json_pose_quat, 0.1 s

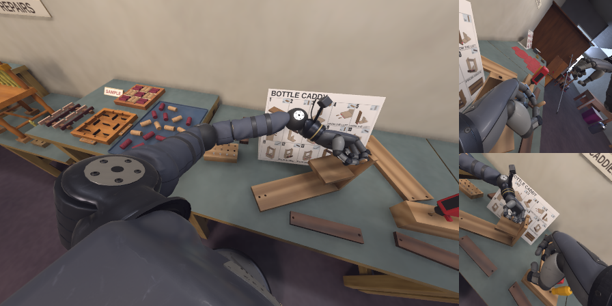R 499 -253 294, 2 9 -100, 75 66 7, 7, tips 17 31 106, 18 62 107, 7 44 74, -10 41 66, -21 39 60. L 531 -76 213, -56 -79 -24, -82 57 4, 0, tips 18 -36 106, 19 -54 107, 7 -45 65, -10 -42 57, -22 -41 52. Base. Head 40 51. Camera 109 49 567, 48 41 -77, 64 -77 0
{"right": {"position": [0.499, -0.253, 0.294], "rotation": [0.011, -0.409, -0.912, -0.043], "gripper": 0.007, "thumb": [0.017, 0.031, 0.106], "index": [0.018, 0.062, 0.107], "middle": [0.007, 0.044, 0.074], "ring": [-0.010, 0.041, 0.066], "little": [-0.021, 0.039, 0.060]}, "left": {"position": [0.531, -0.076, 0.213], "rotation": [0.555, 0.376, -0.690, 0.272], "gripper": 0.000, "thumb": [0.018, -0.036, 0.106], "index": [0.019, -0.054, 0.107], "middle": [0.007, -0.045, 0.065], "ring": [-0.010, -0.042, 0.057], "little": [-0.022, -0.041, 0.052]}, "base": [0.000, 0.000, 0.000], "head": [0.699, 0.886]}

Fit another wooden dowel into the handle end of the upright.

{"right": {"position": [0.513, -0.202, 0.288], "rotation": [0.017, -0.362, -0.930, -0.064], "middle": [0.006, 0.044, 0.074], "ring": [-0.010, 0.040, 0.065], "little": [-0.021, 0.039, 0.059]}, "left": {"position": [0.535, -0.097, 0.221], "rotation": [0.592, 0.394, -0.642, 0.286], "thumb": [0.018, -0.039, 0.105], "index": [0.020, -0.050, 0.105], "little": [-0.021, -0.040, 0.053]}, "head": [0.697, 0.887]}
